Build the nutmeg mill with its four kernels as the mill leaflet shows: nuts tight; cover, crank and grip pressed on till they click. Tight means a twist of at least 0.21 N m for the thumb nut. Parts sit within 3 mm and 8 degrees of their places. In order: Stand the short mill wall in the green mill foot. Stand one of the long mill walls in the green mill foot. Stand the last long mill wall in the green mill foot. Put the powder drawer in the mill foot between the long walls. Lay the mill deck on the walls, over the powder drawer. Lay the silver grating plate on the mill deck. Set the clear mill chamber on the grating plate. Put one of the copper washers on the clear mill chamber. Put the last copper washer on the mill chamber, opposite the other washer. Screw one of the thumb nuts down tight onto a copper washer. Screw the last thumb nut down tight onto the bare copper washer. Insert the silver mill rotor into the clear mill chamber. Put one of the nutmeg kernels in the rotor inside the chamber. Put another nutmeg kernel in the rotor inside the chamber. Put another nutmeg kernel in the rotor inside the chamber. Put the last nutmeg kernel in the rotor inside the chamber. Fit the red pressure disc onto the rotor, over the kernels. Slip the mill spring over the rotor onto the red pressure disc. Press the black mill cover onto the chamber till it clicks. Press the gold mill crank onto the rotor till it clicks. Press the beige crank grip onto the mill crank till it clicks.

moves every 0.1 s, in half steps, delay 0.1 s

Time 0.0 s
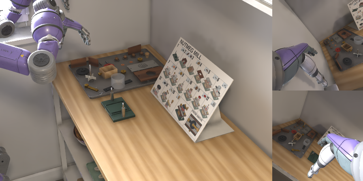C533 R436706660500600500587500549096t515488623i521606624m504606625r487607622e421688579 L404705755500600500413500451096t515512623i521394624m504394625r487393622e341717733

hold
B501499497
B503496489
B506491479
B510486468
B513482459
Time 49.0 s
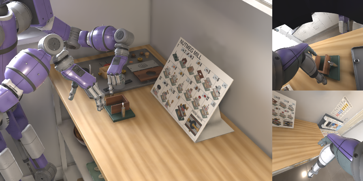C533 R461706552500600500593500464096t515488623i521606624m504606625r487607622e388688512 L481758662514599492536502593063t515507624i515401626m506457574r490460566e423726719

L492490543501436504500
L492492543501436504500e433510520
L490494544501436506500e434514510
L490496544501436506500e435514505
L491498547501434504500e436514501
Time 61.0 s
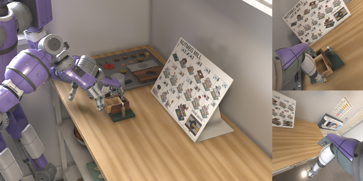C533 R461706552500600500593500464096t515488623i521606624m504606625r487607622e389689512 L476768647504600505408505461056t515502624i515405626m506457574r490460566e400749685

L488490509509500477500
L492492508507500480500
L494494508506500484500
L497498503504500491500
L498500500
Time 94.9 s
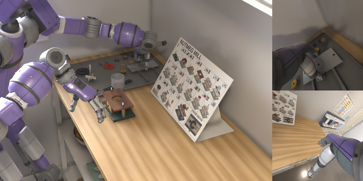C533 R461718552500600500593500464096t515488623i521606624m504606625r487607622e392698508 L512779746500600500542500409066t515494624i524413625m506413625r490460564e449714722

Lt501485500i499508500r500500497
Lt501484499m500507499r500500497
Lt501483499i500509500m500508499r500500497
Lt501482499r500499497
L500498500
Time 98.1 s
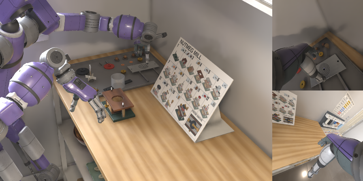C533 R461718552500600500593500464096t515488623i521606624m504606625r487607622e392698508 L512768746500600500542500409080t515501625i524406626m507405626r490460566e448709725

hold
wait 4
L504522493
L505542488
L503542489
L502532493500502500500i500502500m500502500
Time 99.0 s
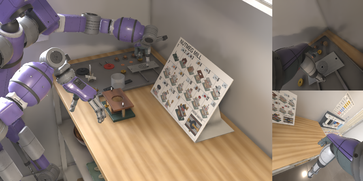C533 R461718552500600500593500464096t515488623i521606624m504606625r487607622e392698508 L512773744500600500542500409080t515501625i524406626m507405626r490460566e449711723

L501526498t500494500i500507500m500508500
L500524500t500490500i500511500m500511500
L499514502t500491500i500504500m500505500
L498506507t500502500i500498500m500499500
Lt500495500i499500500m500500499r500500498
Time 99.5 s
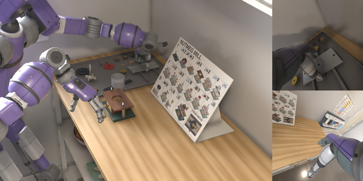C533 R461718552500600500593500464096t515488623i521606624m504606625r487607622e392698508 L512779744500600500541500409067t515495625i524413626m507413625r490460566e449714721

Lt500493501m500501500r500500497
Lt501489500i500506500m500505500r500500497
Lt501489500i500507500m500507500r500500497
Lt501488499m500508499r500500497
Lt500487499i500507500m499509499r500500497
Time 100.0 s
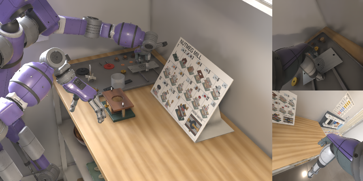C533 R461718552500600500593500464096t515488623i521606624m504606625r487607622e392698508 L512779744500600500541500409066t515494625i524413626m507413625r490460562e449714721

Lt500485499i500508500m499510499r500500497
Lt500482499i500509500m499511499
L500498500r500499498
L500488500
L500474500
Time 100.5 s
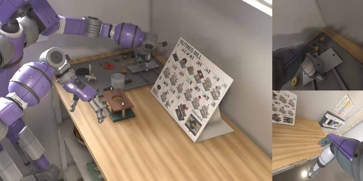C533 R461718552500600500593500464096t515488623i521606624m504606625r487607622e392698508 L512779744500600500541500409065t515494624i524414626m506414625r490459558e449714722

L500462500t501482499r500499498
L500460500
L500474502
L500492500
hold
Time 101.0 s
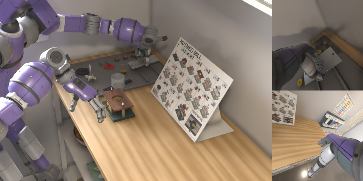C533 R461718552500600500593500464096t515488623i521606624m504606625r487607622e392698508 L512772744500600500541500409065t515494624i524415626m506414625r490458556e448711724

hold
R500498500 L500496500
R500484500500500498500e496482501 L502482500500500498500e497498497
R498462500e488458503 L504462499e495494487
R498446500499500496500e485442506 L502448500500500498500e495486479
R498448500e483442508 L500450500e496484474
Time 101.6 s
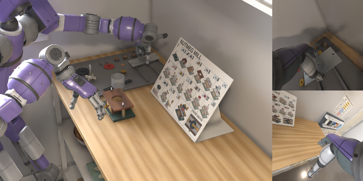C533 R461711552501600500593498464096t515488623i521606624m504606625r487607622e390690508 L513765744501600499541499409065t515494624i524415626m506415625r490458556e447709722

R500458500e484448510 L498460500e497486470
R500474500500500502500e480456511 L498474500e499486461
R501500498501500504500e484474510 L494496501503500503500e503494460
R501512498501500504500 L496508499e502504475
Le502510493
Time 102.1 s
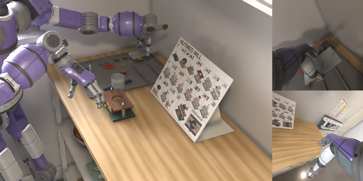C533 R461704552501600500593499464096t515488623i521606624m504606625r487607622e386680511 L513758745501600499541499409065t515494624i524415626m506415625r490458556e447706714

hold
hold
R500496500 L492490475500512500500
L482486445500526502500
L474484418500538502500
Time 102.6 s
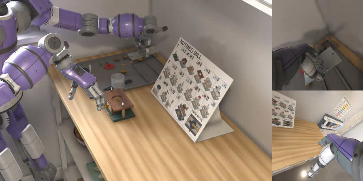C533 R461705552500600500593500464096t515488623i521606624m504606625r487607622e386681511 L511758741500600500535500406065t515494624i524415626m506415625r490458556e443710716

L470484400499546502500
L467484391499552504500t500482499i498509499m501510498r499499500e463512525
L467486389499554504500e476492528
L464490385498556507500e487484524
L464494385498554507500e497488513
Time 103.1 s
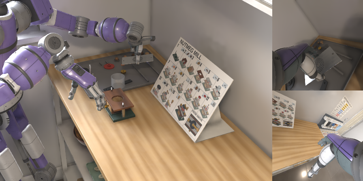C533 R461705552500600500593500464096t515488623i521606624m504606625r487607622e386681511 L503754713498600502490502401064t515495624i523416625m507415625r489457556e435712723

L463498383499556504500t500481499i500506500e502496501
L463500381499556504500e508504490
L465500383501556504500e512510481
L465506383501556504500t501489499i500504500e514518472
L464510387501554504500t500512501i501495500m499493502r501502507e512524466
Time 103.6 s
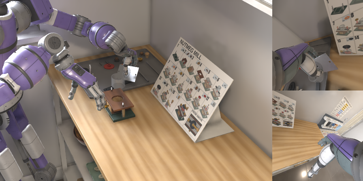C533 R461705552500600500593500464096t515488623i521606624m504606625r487607622e386681511 L493754682496600505442502419039t515477624i523422625m507424623r489457556e437714719

L464512387501554504500t500514501e513526462
L479508431499532502500r500501506
L494504477498510500500r500501505
L500500500
hold
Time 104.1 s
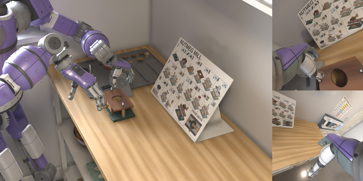C533 R461705552500600500593500464096t515488623i521606624m504606625r487607622e386681511 L487756664496600507420501440058t515489625i524417625m506417625r490460565e439717714

hold
L499502521510508506500t500501500i500499500
L501504545524518513500t500506500i500494500m500494500
L500506560533526517500t500512500i500488500m500488500
L499510564540532519500t500511500i500489500m500488500
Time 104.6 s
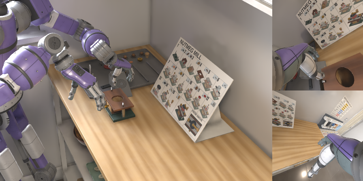C533 R461705552500600500593500464096t515488623i521606624m504606625r487607622e386681511 L487756669492598516416502445061t515491625i524415625m506415625r490460566e439715716

L498514558544532518500
L499518548541530515500
L499530531525518508500t500501500
L499538521
L498528511
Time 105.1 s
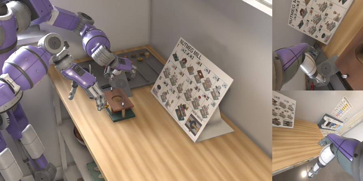C533 R461705552500600500593500464096t515488623i521606624m504606625r487607622e386681511 L487761684487586550405504469084t515502625i524404625m506403626r490460566e439710721

hold
hold
L500500498500502500500
hold
L500500500
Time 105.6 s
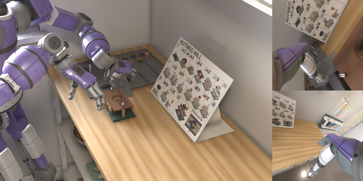C533 R461705552500600500593500464096t515488623i521606624m504606625r487607622e386681511 L486764685487585551405503470084t515503625i524404625m506403626r490460566e437711721

hold
hold
L498516509498496500500
L496532515497494503500
L496534517497496503500
L497526513
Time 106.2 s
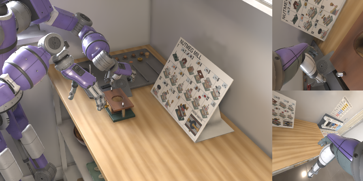C533 R461705552500600500593500464096t515488623i521606624m504606625r487607622e386681511 L486769688485586549405502468084t515503625i524404625m506403625r490460566e436712722

L497522511
L497520511
hold
L499504502
hold
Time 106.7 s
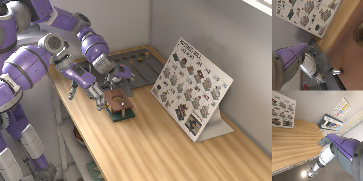C533 R461705552500600500593500464096t515488623i521606624m504606625r487607622e386681511 L485773690485586548405501468084t515503625i524404625m506403625r490460566e434712723

Lt500495500i500506500m500505500
Lt500490500i500512500m500511500
Lt500489500i500511500m500512500
Lt500496500m500505500
Lt500501500i500501500m501500500
Lt500493500i500505500m500503499r500500499
Lt500484500i499508500m500507499r500500497
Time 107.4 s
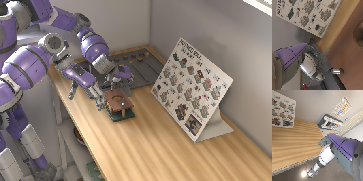C533 R461705552500600500593500464096t515488623i521606624m504606625r487607622e386681511 L485773690485586548405502468067t515496625i524414625m506413626r490460566e434712723

Lt501479499i499511500m500509499
Lr500500497
Lt502483498i499515499m500508499r500500497
Lt502487498i499512499m500505499r500500497
Lt502491499i500509500m500502500r500500497
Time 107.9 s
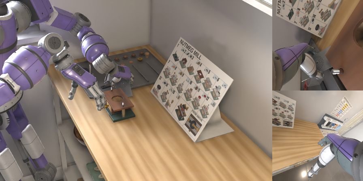C533 R461705552500600500593500464096t515488623i521606624m504606625r487607622e386681511 L485773690485586548405501468054t514488625i524417625m506422624r490460561e434712723

Lt502493499i500506500m500498500r500499497
Lt502495500i500505500m500497501
Lt501496500i499505500r500499499
Lt501498500r500499501
Lt501498500i499504500r500500502
Li500504500r500500503
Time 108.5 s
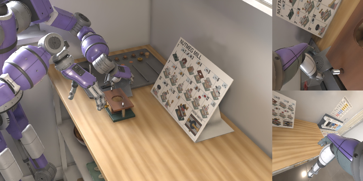C533 R461705552500600500593500464096t515488623i521606624m504606625r487607622e386681511 L485773690485586548405502468057t515491624i524417625m506420625r490459558e434712723

Lt501498500i500503500m500499500r500501503
L502494500r500501503
L502488501
L505478503r500500502
L505470505t500498500e508480508
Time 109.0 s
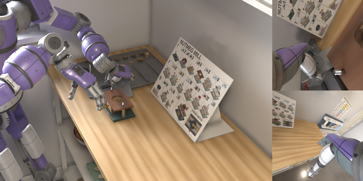C533 R461705552500600500593500464096t515488623i521606624m504606625r487607622e386681511 L485772690485586548405501468059t516492624i524417625m506419625r490460563e435711724

L506466507
L503468505
L503476505i500502500r500500501
L500488502
hold
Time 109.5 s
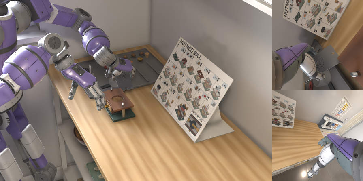C533 R461705552500600500593500464096t515488623i521606624m504606625r487607622e386681511 L486764692485586548405502468059t516493624i524418625m506419625r490459564e436707726

Lt499497500
Lr500500499
hold
Lt500497500
L503488497
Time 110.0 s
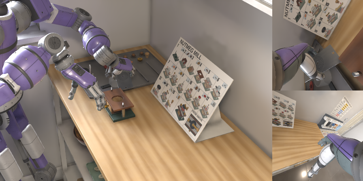C533 R461705552500600500593500464096t515488623i521606624m504606625r487607622e386681511 L486764692485586548405502468059t515493624i524418625m506419625r490459564e436707726

L511464493498500500500
L525454484493498498500
L543466473486496495500
L549482463480492495500
L541488459476490494500
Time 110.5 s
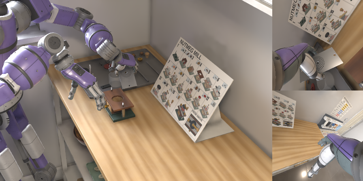C533 R461705552500600500593500464096t515488623i521606624m504606625r487607622e386681511 L493757687486590542406501465059t515492624i524418625m506419625r490459564e439707723

L523492449475492492500
L502500440480494493500
L484506434486494493500
L474506434488494495500e507524469
L466508436491496496500
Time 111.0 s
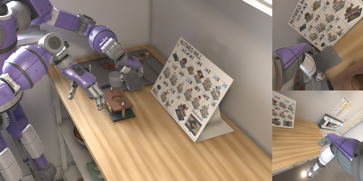C533 R461705552500600500593500464096t515488623i521606624m504606625r487607622e386681511 L495757671489596524409500459059t515492624i524418625m506419625r490459564e442713715

L464508437491498496500
L461512442491498496500
L459510442493498498500
L463510449494498499500e507518469
L468508454494498499500e520496479
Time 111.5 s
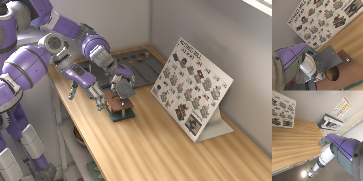C533 R461705552500600500593500464096t515488623i521606624m504606625r487607622e386681511 L486759656492598517410500457059t515492624i524418625m506419625r490459564e442719708

L479506472498498499500e522484488
L491500488e511488495
L498500499e502496500
Le500498502
hold
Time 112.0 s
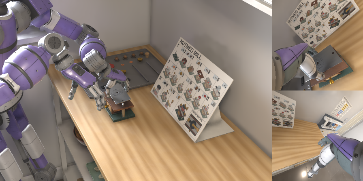C533 R461705552500600500593500464096t515488623i521606624m504606625r487607622e386681511 L481761649492599514410500456059t515492624i524418625m506419625r490459564e445718705

hold
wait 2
L498500500498498499500
L499502502496496499500
hold
hold
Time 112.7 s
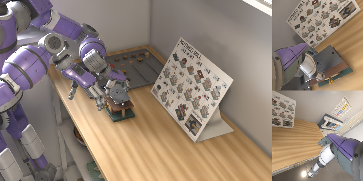C533 R461705552500600500593500464096t515488623i521606624m504606625r487607622e386681511 L481761649493599512411499454059t515492624i524418625m506419625r490459564e444718705

L500504500
L500510500
L500510500
L500508500
L500508500
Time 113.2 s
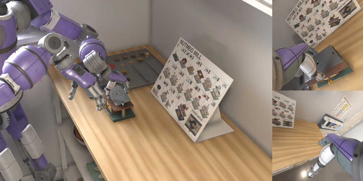C533 R461705552500600500593500464096t515488623i521606624m504606625r487607622e386681511 L481763650492599512411499454059t515492624i524418625m506419625r490459564e444719705

L500508500
hold
hold
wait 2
L498502499498498499500
hold
